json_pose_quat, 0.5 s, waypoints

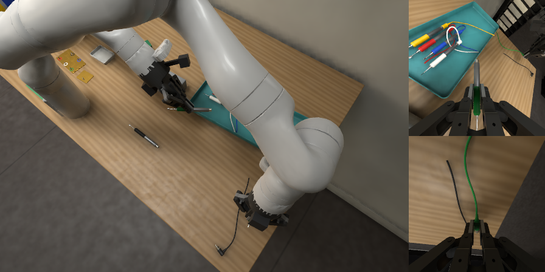R 571 -744 55, -11 -18 -98, 83 -56 1, 10. L 432 -426 97, 56 -43 -71, -13 -89 44, 11. Camera 456 -775 654, 3 40 -92, 99 -12 -2
{"right": {"position": [0.571, -0.744, 0.055], "rotation": [0.053, 0.878, 0.468, -0.089], "gripper": 0.010}, "left": {"position": [0.432, -0.426, 0.097], "rotation": [0.234, 0.925, 0.007, 0.301], "gripper": 0.011}}

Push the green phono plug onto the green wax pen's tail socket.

{"right": {"position": [0.567, -0.604, 0.088], "rotation": [0.021, 0.974, 0.202, -0.098], "gripper": 0.000}, "left": {"gripper": 0.000}}
